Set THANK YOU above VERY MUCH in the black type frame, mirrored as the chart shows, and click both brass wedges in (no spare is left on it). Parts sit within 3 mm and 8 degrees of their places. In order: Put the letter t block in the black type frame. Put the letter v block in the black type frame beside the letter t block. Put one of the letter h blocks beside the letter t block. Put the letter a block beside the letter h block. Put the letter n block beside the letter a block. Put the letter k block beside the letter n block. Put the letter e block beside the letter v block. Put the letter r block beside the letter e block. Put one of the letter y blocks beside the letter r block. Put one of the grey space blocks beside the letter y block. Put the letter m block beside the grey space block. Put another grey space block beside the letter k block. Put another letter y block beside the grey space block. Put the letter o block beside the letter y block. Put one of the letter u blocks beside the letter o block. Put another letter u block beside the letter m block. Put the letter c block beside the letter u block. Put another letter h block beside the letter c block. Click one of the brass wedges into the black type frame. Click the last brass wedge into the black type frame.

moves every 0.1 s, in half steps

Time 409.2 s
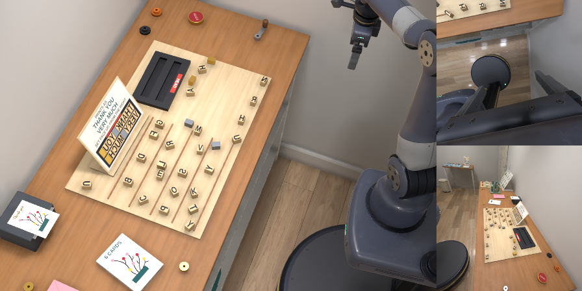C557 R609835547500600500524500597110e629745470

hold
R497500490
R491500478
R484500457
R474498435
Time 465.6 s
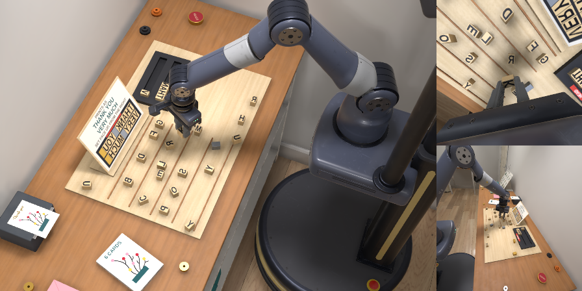C557 R489887515500600500431500573024e553771515

R470498634500460500500
R470498634501458502500
R470498634501458502500
R472500631503460501500
R474500620503470501500
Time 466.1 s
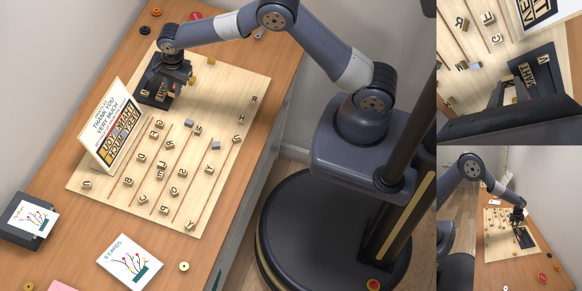C557 R481887548500600499410501544024e548780534

R478502600503480501500
R486512572500488500500
R492520545
R496518520
R500512506
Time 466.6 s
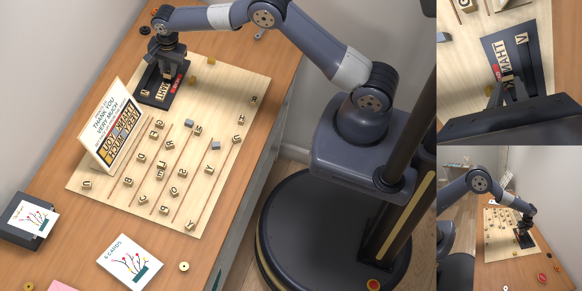C557 R477890568501600499405501532024e545789543

hold
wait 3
R502500499
hold
hold
hold
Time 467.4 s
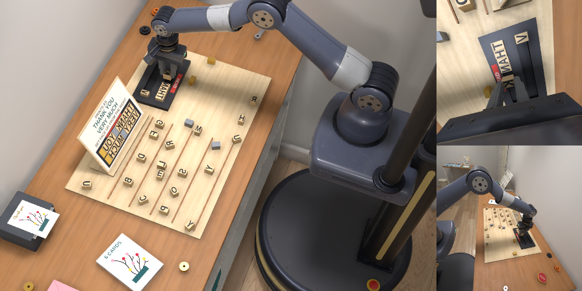C557 R476892569500600500405500532024e545789543

R502508499503500510500
R503518497506500517500
R503522497505500515500
R502522499503500510500
R504516501501500502500
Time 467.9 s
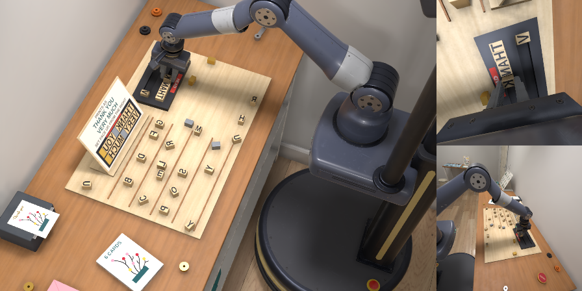C557 R477896568491600503406491532024e546787542

R506508498499500496500
R501506497496500489500
R499510496494500483500
R499512496496500487500
hold
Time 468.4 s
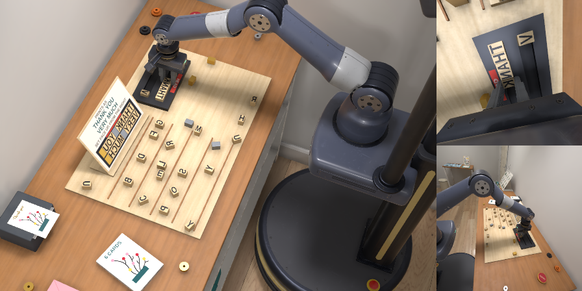C557 R476899568500600500405500532024e543793543

R501502497
hold
hold
R502502499500498500510
R502502499500498500509
hold
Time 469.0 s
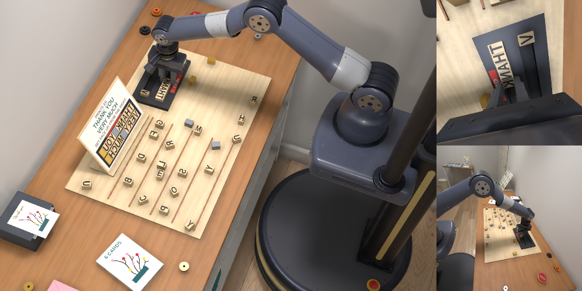C557 R476899568500600500405500531024e543793543

hold
hold
hold
hold
hold
R502492499
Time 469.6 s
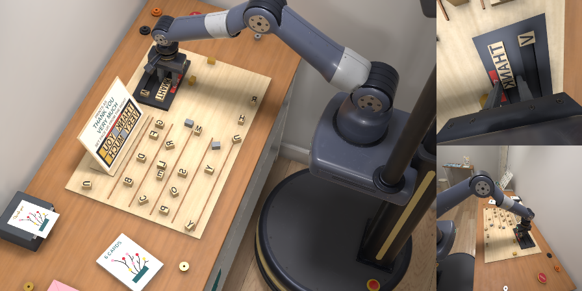C557 R476900567500600500405500531033e542793543

R502480499
R502464493
R502448480
R500448456500500500494
R500462424
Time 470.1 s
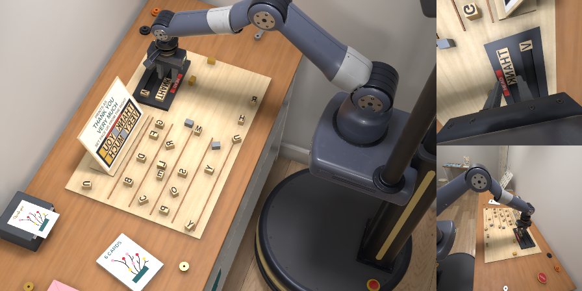C557 R476890562500600500405500531033e545786539

R500478397
R499490380
R499496374
R499498370
R499500370
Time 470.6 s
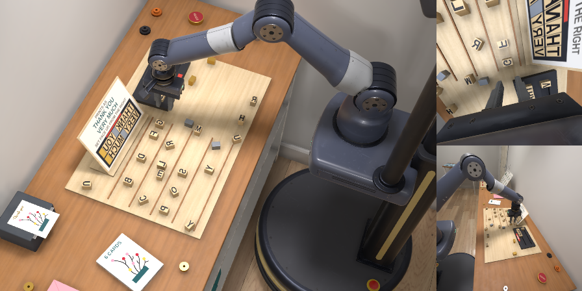C557 R476887530500600501405500531027e545780523

R499498370
R501498374498498501500
R502498371
R501498382
R501500399
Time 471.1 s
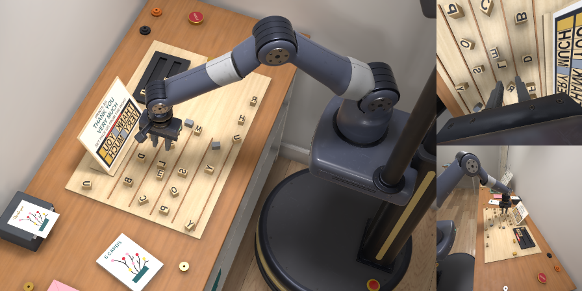C557 R475887495500600500405500531027e545781505

R499502420
R501506445
R501508466
R502510487
R502508499
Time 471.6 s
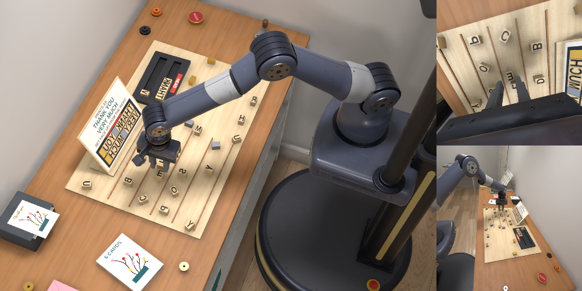C557 R475889481500600500405500531027e544784497

hold
hold
hold
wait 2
R502512499500498500500
R500526500
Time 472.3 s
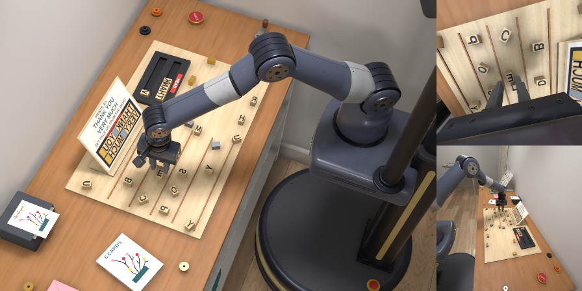C557 R475892481500600500404500530027e544785497

R501536502500498500500
R503540503500498500500
R503532501500498500500
R500516500
R503506501
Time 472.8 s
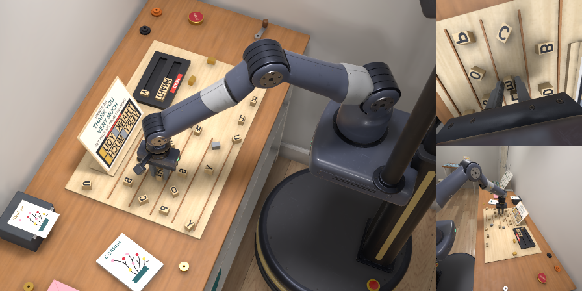C557 R474900481500600500404500528027e541790497

hold
hold
R502496499501500502485
hold
hold
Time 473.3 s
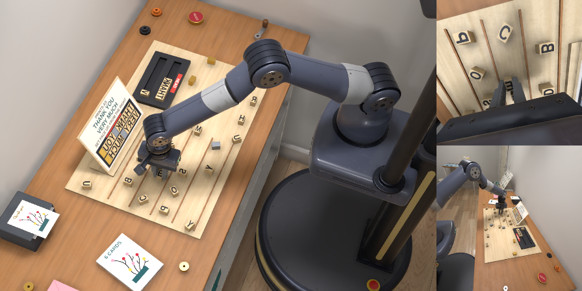C557 R475900481500600500404500528017e541790497

R501498502
hold
R503498501500500500494
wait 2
R503488501
R503472501
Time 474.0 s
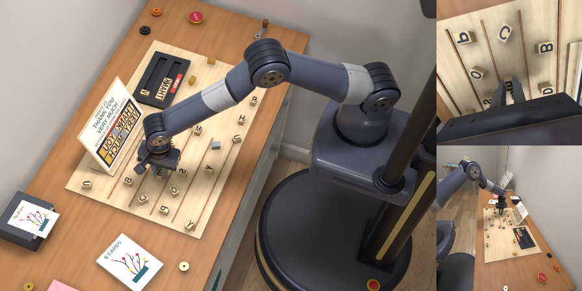C557 R475899481500600501404500528016e541790497

R499452498
R496440493
R484448478
R474474466
R472508465
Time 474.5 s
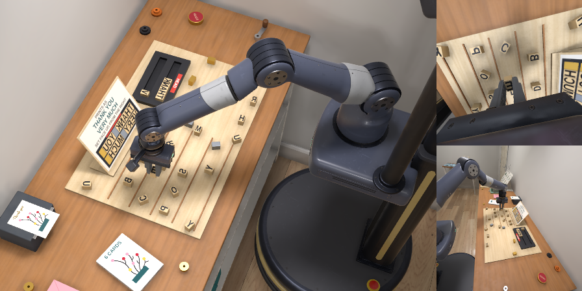C557 R470888476500600501404500528016e543788495

R478532471
R488538483498500501500
R496534495
R500524500
R503514501
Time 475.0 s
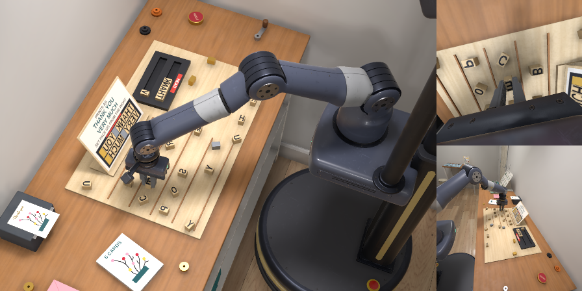C557 R467897473500600500404500528016e539796492

R503512501
R503512501
R501510502
R503506501
hold
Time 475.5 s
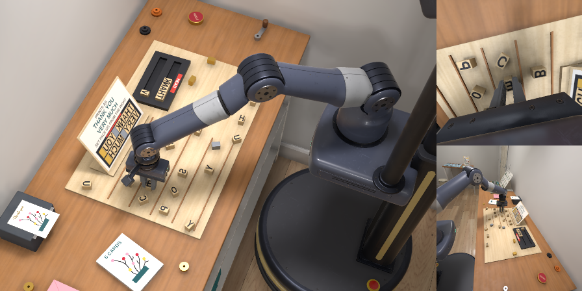C557 R467900473500600500404500528016e538798492

hold
R502498499500500500512
hold
hold
hold
R503496501
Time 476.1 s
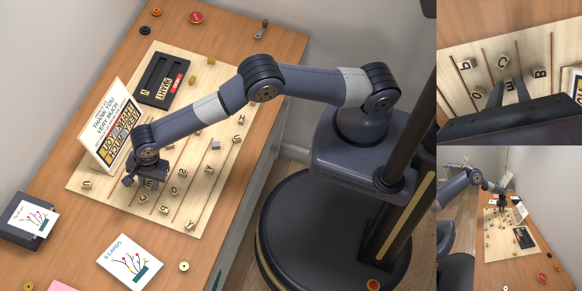C557 R467900472500600500404500528028e538798492

R503484501
R503472501500504500500
R503470501500522500500
R503476501500544500508
R503478501500566500500
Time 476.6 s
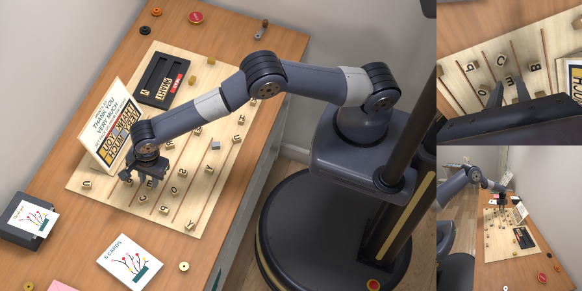C557 R467895473500600500410500544030e539795493

R503480501500580500500
R503482501500586500500
R503482501500588500500
R503482501498588501500
R502482499498586501500
